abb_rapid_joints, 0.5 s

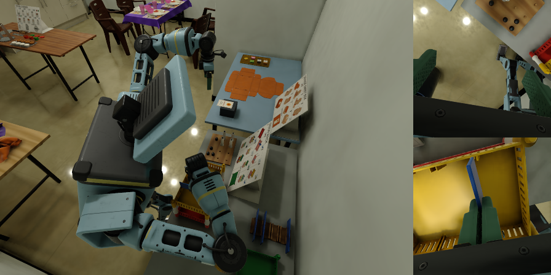R joints 109 26 -84 134 -92 98 -46, 314 -74 246, 4 -2 -100, -45 -89 0, 3. L joints 13 125 25 97 126 -96 20, 412 434 482, 0 0 -100, 0 -100 0, 110. Torso joints 432. Base. Camera 292 -478 1070, 8 65 -75, 99 -13 0
T_ROB_R: MoveAbsJ [109.2,25.9,-84.1,133.7,-92.5,97.7,-45.9], vmax, fine, tool0;
T_ROB_R: g_MoveTo 2.7;
T_ROB_L: MoveAbsJ [13.4,125.0,25.4,97.2,125.9,-96.3,20.4], vmax, fine, tool0;
T_ROB_L: g_MoveTo 110.0;
Set_torso [431.8];
Set_base [0.0,0.0,0.0];

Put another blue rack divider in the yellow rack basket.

T_ROB_R: MoveAbsJ [108.5,25.8,-84.7,134.0,-93.5,97.3,-45.6], vmax, fine, tool0;
T_ROB_R: g_MoveTo 0.0;
Set_base [0.1,-0.1,0.0];
